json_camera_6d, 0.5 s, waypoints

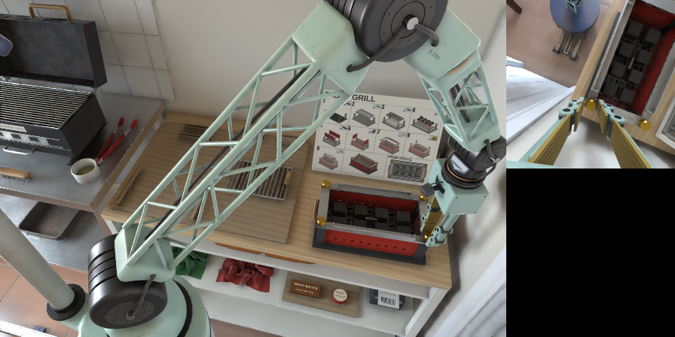R 496 180 1050, 5 69 72, -1 -73 69, 35. Base. Camera 1054, -5 -69 -72
{"arm": {"position": [0.496, 0.180, 1.050], "rotation": [-0.999, 0.041, 0.027, -0.012, -0.725, 0.689], "gripper": 0.035}, "base": [0.000, 0.000, 0.000]}

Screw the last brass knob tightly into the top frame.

{"arm": {"position": [0.496, 0.180, 1.050], "rotation": [-0.997, 0.072, -0.002, -0.054, -0.722, 0.690], "gripper": 0.000}, "base": [0.000, 0.000, 0.000]}
